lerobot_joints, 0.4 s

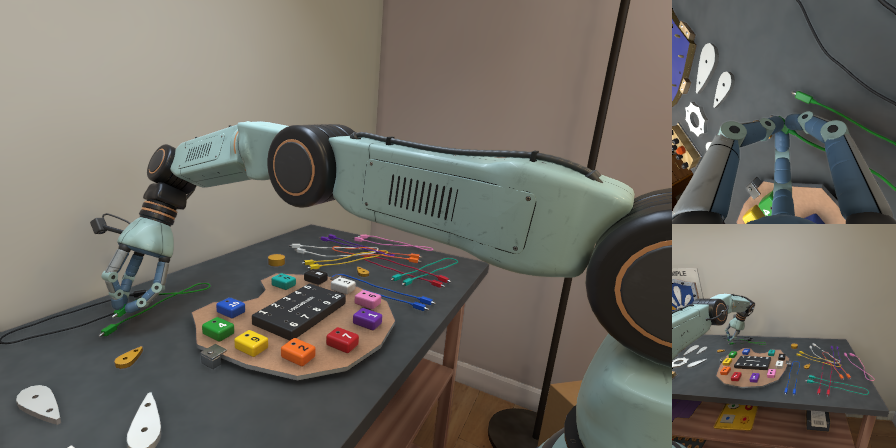R joints 4 66 27 31 83 74, 666 83 820, -5 51 -86, 10 -85 -51, 6, tips 0 -9 145, 11 4 145, -12 4 145. Torso joints 189. Base. Camera 32 391 1143, 53 -80 -27, -83 -56 3
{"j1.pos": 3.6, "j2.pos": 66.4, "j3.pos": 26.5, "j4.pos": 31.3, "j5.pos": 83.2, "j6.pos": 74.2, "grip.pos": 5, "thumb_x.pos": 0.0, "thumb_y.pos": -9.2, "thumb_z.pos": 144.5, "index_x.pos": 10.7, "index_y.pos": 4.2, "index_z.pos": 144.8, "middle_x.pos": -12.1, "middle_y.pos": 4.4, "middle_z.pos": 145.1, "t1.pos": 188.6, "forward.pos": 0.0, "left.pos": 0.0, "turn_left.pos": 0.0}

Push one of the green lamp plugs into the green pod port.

{"j1.pos": 3.6, "j2.pos": 67.4, "j3.pos": 26.2, "j4.pos": 31.4, "j5.pos": 82.6, "j6.pos": 73.8, "grip.pos": 0, "thumb_x.pos": 0.0, "thumb_y.pos": -2.6, "thumb_z.pos": 141.4, "index_x.pos": -5.3, "index_y.pos": -1.9, "index_z.pos": 135.8, "middle_x.pos": 5.2, "middle_y.pos": -0.7, "middle_z.pos": 135.0, "t1.pos": 188.6, "forward.pos": -0.1, "left.pos": -0.2, "turn_left.pos": 0.0}
